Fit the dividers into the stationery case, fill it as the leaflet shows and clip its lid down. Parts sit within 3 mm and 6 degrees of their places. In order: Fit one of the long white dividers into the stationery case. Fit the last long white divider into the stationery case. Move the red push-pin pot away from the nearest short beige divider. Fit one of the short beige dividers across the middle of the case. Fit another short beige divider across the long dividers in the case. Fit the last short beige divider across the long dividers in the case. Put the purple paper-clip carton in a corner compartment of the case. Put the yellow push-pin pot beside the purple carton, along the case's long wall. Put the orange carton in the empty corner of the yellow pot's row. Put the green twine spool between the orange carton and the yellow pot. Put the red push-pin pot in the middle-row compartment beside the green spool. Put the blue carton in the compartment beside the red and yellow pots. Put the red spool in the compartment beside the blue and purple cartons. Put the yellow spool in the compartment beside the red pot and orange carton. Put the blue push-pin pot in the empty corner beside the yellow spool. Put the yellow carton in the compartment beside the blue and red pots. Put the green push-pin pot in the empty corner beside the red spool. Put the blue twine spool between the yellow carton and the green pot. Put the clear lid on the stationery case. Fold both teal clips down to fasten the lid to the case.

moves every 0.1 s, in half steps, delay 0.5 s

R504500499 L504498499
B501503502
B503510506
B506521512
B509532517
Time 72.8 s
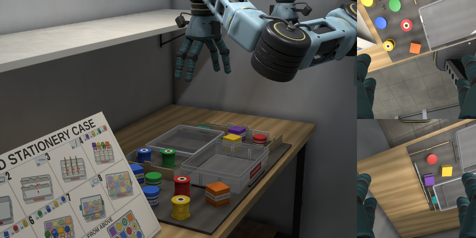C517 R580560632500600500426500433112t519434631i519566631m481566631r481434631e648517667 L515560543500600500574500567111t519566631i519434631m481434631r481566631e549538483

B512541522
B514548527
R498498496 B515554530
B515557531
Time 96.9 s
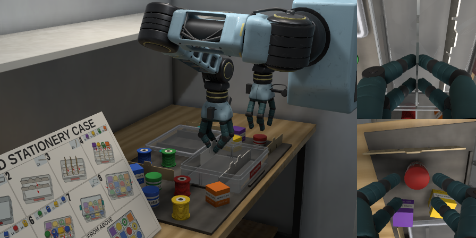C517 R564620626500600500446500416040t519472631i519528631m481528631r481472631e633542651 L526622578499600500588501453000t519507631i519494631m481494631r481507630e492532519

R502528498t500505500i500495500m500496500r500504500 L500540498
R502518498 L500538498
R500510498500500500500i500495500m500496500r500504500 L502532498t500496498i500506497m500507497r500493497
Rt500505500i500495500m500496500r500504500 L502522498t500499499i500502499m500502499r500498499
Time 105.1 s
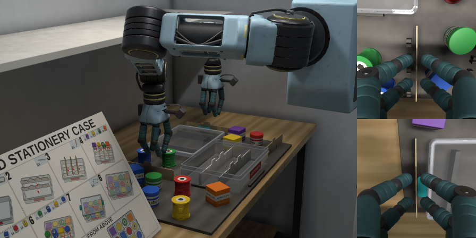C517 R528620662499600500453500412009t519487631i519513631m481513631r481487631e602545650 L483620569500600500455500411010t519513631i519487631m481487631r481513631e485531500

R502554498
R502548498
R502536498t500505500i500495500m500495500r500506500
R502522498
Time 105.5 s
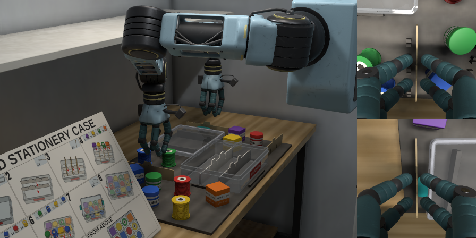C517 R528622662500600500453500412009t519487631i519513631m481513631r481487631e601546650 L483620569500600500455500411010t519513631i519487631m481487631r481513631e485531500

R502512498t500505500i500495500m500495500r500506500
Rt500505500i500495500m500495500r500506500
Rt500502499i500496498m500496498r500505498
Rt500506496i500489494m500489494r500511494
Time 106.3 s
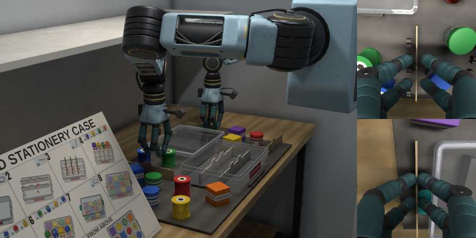C517 R528632662500600500453500412000t519493631i519508632m481508632r481493632e599550648 L483620569500600500455500411010t519513631i519487631m481487631r481513631e485531500

R500468498
R500442498e510472507
R500422494e514464509
R503412480e513458511
R506414460e521466509
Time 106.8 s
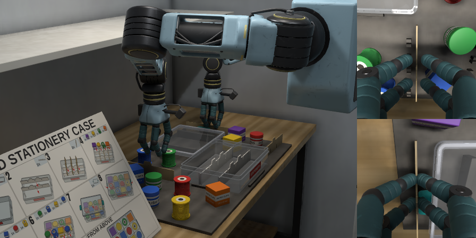C517 R528632662500600500453500412000t519494630i519507630m481507630r481494631e599550648 L483620569500600500455500411010t519513631i519487631m481487631r481513631e485531500

R510434424e522476507
R514458391e514486505
R516476367e506492502
R517486355e496498500
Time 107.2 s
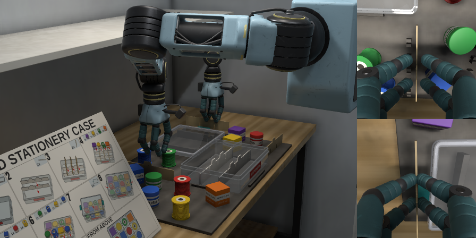C517 R528623661500600500453500412000t519494630i519507630m481507630r481494631e602545650 L483620569500600500455500411010t519513631i519487631m481487631r481513631e485531500

R517490349e486500497
R517494347e476504495
R517496347e466504492
R519498347
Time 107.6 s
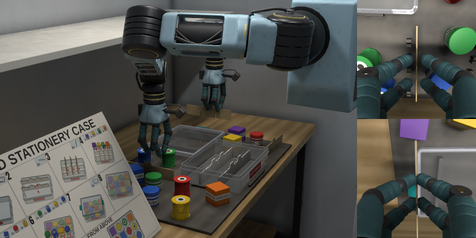C517 R530613650500600500453500412000t519494630i519507630m481507630r481494631e605541651 L483620569500600500455500411010t519513631i519487631m481487631r481513631e485531500

R519500347
R519500347498500500500
R519502347
R517502349
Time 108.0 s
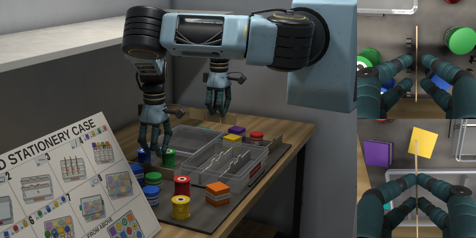C517 R532612627500600501453501412000t519494630i519507630m481507630r481494631e602541651 L483620569500600500455500411010t519513631i519487631m481487631r481513631e485531500

R517502355
R516504367e421514453
R514514397e438518458
R510524430e458518467
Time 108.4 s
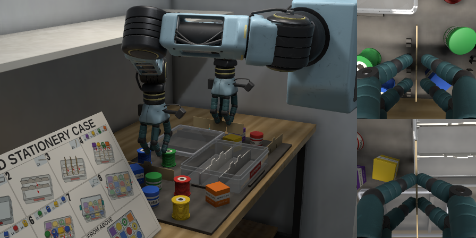C517 R534612603500600501453501412000t519494630i519507630m481507630r481494631e593543647 L483620569500600500455500411010t519513631i519487631m481487631r481513631e485531500

R506524462
hold
hold
hold
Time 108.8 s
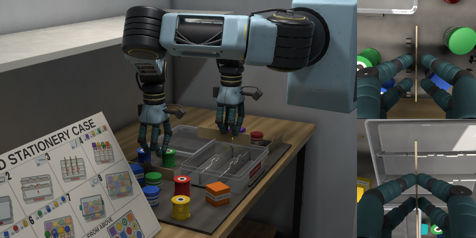C517 R537612581500600501453501412000t519494630i519507630m481507630r481494631e581546640 L483620569500600500455500411010t519513631i519487631m481487631r481513631e485531500

hold
hold
hold
hold
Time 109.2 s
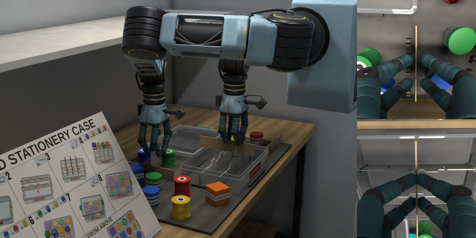C517 R537616574500600500453500412000t519494630i519507630m481507630r481494631e578548638 L483620569500600500455500411010t519513631i519487631m481487631r481513631e485531500

R502498502t500509496
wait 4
R504510498502500500500
R504518498502502498500 L502502498
R504526498 L502520500500498502500
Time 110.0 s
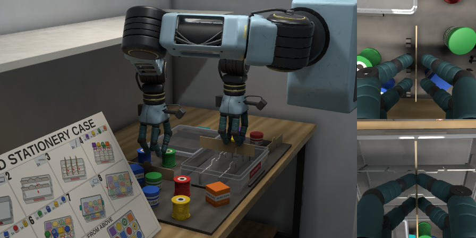C517 R537616575500600500453500412000t519493630i519507630m481507630r481494631e578548638 L483620569500600500455500411010t519513631i519487631m481487631r481513631e485531500

R502528500 L504540500
R502528500 L504556500
R502530500 L504560500
R502530498 L504554500
R502530498 L502542500t500494499i500504500m500504500r500496500
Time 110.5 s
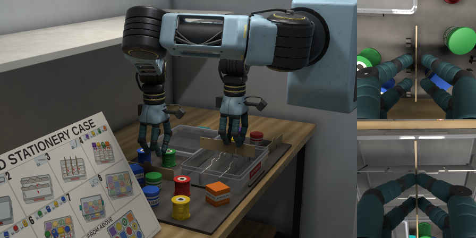C517 R538617575501600500452501412000t519493630i519507630m481507630r481494631e578549638 L483620569500600500455500411010t519513631i519487631m481487631r481513631e485532500

R504536498 L502528498
R502540500 L502516498t500494500m500504500r500495500
R502538500 Lt500496500i500504500m500504500r500495500
R502532500t500507497i500487494m500486493r500513493 Lt500501500i500504500m500504500r500495500
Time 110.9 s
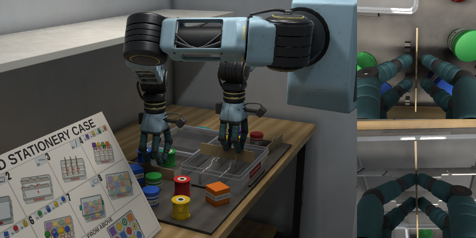C517 R538622575501600501452501412000t519493630i519507630m481507630r481494631e578552637 L484628569500600500456500410010t519513631i519487631m481487631r481513631e485537503

R502522500t500502499i500496498m500495498r500505498 Lt500499500i500501500m500501500r500499500
Rt500499500i500501500m500501500r500499500 Lt500494497i500507496m500507496r500493496
Rt500497500i500503500m500503500r500497500 Lt500488495i500513493m500514493r500486492
R502498498t500496500i500504500m500505500r500496500 L502498500t500487493i500517491m500518490r500482490
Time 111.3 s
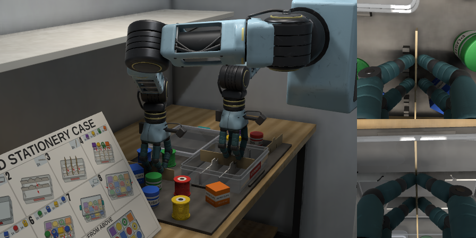C517 R538628575501600501452501412000t519493630i519507630m481507630r481494631e578555636 L484633569500600500456500410001t519508631i519491631m481491631r481509631e485539503

R502478498 L502484500t500488494i500517491m500517491
R504454500i500503500r500496500 L502468500
R506436504500504500500t500498500i500503500m500502500 L502444498
R513434513500510500500 L504422498
